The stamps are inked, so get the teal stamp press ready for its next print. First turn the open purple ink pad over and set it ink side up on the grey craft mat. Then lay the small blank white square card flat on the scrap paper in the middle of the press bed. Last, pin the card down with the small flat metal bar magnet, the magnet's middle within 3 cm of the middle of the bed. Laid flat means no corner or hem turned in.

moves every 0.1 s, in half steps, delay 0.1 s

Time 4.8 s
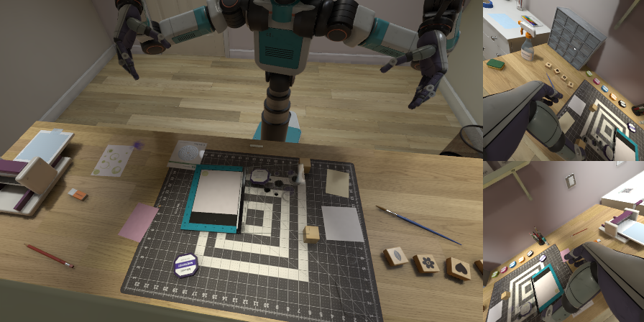C553 R439577387569555453431530435093t515490622i521603619m504605623r487605619l472601598e407606478 L598588369423553466441459569093t515510622i521397619m504395623r487394619l472399598e664609444

hold
Rm500499500
Ri498500500m500485501r500493502l500498501
Ri496500500m500461494r500464501l501481507
Ri495500500m501443477r501442485l504457503
Rm502450466r503440464l509440482
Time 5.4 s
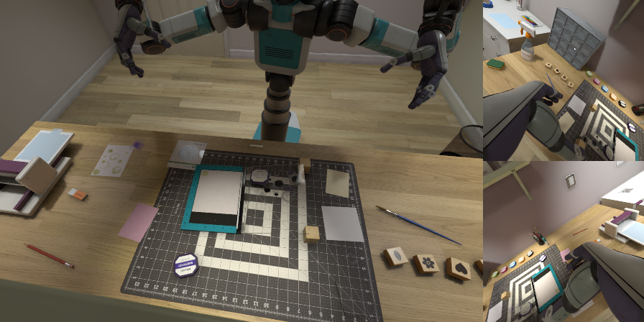C553 R439577387569555453431530435079t515490622i517603619m504565617r487569620l473580605e407606478 L598588369423553466441459569093t515510622i521397619m504395623r487394619l472399598e664609444

Rm502472471r504463462l509453467
Rr503485473
Rm501497494l502495488
Rr500499495l502499498
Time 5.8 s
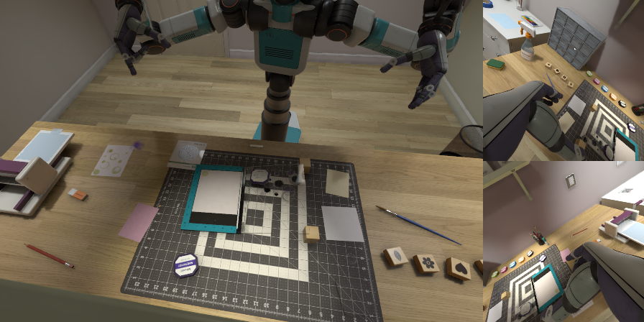C553 R439577387569555453431530435065t515490622i516603619m506537588r491532581l481533574e407606478 L598588369423553466441459569093t515510622i521397619m504395623r487394619l472399598e664609444

Rl501499498 Lm500501500
Li498500500m500515501r500508502l500502501
Rr500500498 Li496500500m500539494r500536501l501519507
Rl501500498 Li495500500m501557477r501558485l504543503
Lm502550466r503559464l509560482
